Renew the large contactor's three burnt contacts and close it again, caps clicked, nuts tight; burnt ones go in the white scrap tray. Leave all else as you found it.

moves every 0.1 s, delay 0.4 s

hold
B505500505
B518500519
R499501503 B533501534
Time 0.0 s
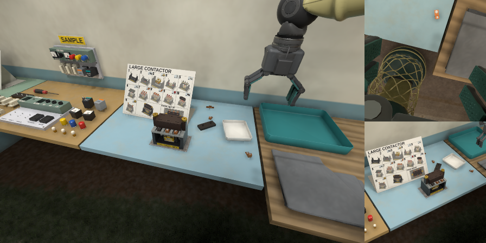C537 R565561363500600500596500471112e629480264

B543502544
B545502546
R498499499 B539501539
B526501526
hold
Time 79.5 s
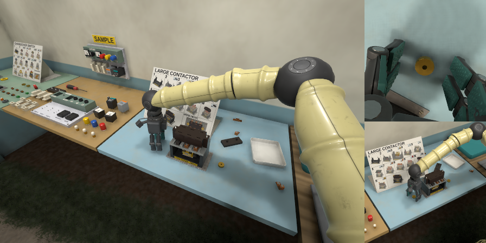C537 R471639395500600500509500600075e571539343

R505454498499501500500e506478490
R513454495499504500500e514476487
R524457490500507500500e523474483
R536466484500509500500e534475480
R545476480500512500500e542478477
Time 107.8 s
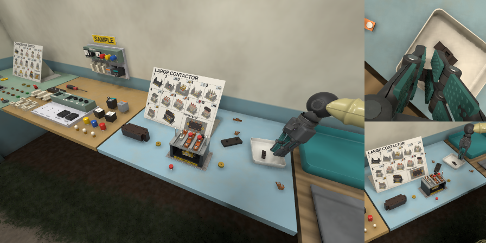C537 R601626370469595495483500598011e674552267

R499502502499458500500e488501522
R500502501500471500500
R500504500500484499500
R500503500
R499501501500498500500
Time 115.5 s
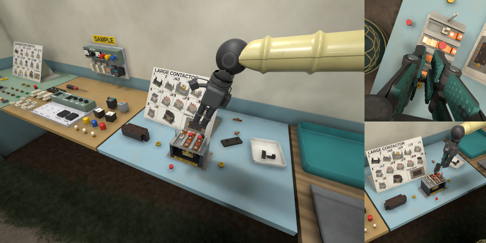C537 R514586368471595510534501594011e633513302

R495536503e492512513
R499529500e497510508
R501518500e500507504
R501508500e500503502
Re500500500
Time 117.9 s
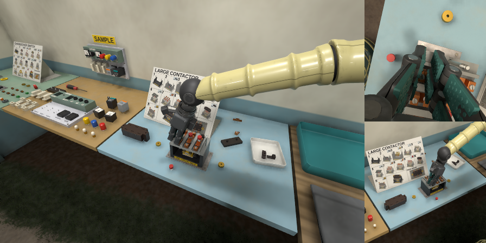C537 R493613376473595514543499590011e612517321

R500503500
hold
hold
R500500500500500500511
hold
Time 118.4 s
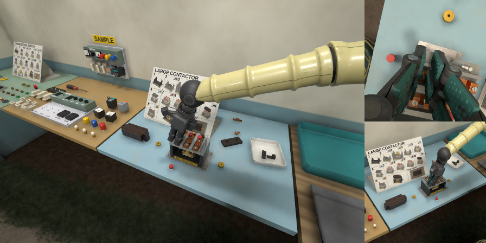C537 R493614376472595513543500590011e612517321

hold
hold
hold
hold
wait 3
R500498500
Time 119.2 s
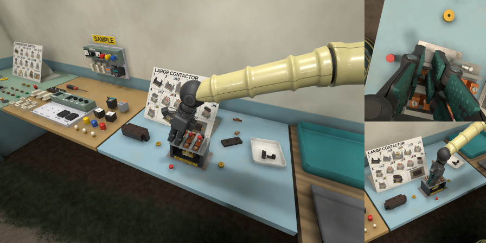C537 R493615376472595513543500590021e612518321

R500496500
R500487500e502498497
R500476500e504494494
R504465503500502499500e504487490
R510457508499505499500e505483486
R521454516499510498500e507481483
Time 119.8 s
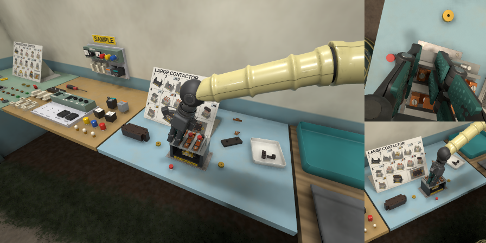C537 R493613376472595513543500590022e612517321

R532452525498515497500e507480481
R539451531497519497500e504480481
R542452534497521497500e501481483
R544452536497521496500e498481486
R546453536497521496500e494482489
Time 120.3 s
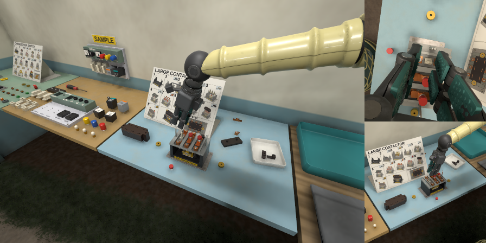C537 R500592381476596515553500585022e615510314

R545458536497522496500e492486493
R545464536496522497500e489490498
R545479536496521497500e489496503
R545492536496522497500e490502508
R545508536496522498500e492508513
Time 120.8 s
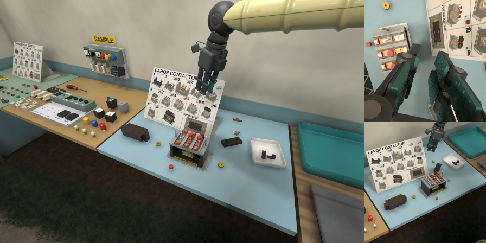C537 R524565400488598516581501559022e616500306

R545522536496521498500e493514517
R545535536496522498500e494521521
R545544536496522498500e495527523
R545548536496521499500e495531525
R544549535496521499500e494534525
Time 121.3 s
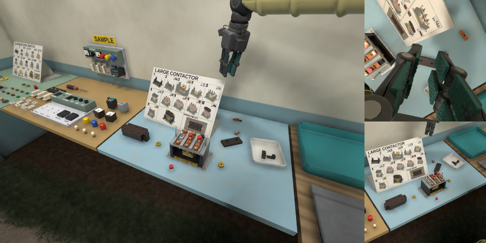C537 R549560420496599511598501521022e611500308

R539551530497519499500e495536525
R531552524498515499500e497535521
R520550516499510500500e500530516
R511550508500505500500e503524511
R504550503e505521508
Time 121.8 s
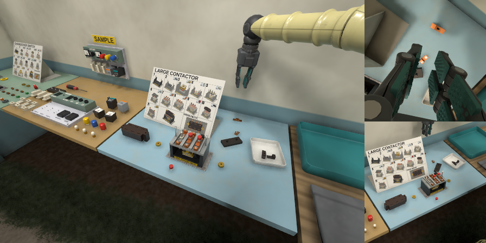C537 R573583439500600502598500481022e608515322

R501550501e504520507
R500547500e503518507
R499545500e504520506
R499537500e503517505
R500529499e502513504
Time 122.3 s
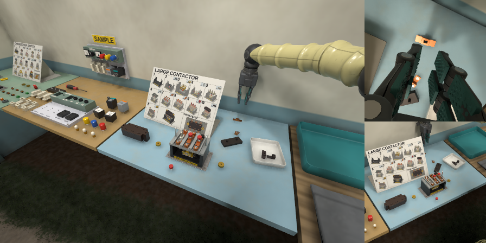C537 R581610445500600500595500469022e608531330

R500517499
R500508500
R500502500
hold
hold
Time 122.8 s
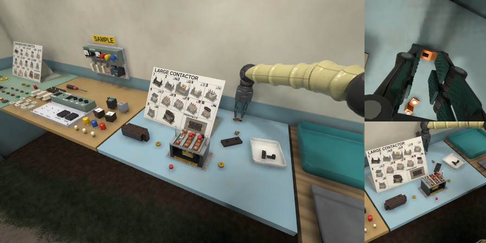C537 R581631445500600500595500469022e609541333

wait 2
R500501502500501500513
R500503504500502499500
R500507503499502499500
R499510501
R499512500
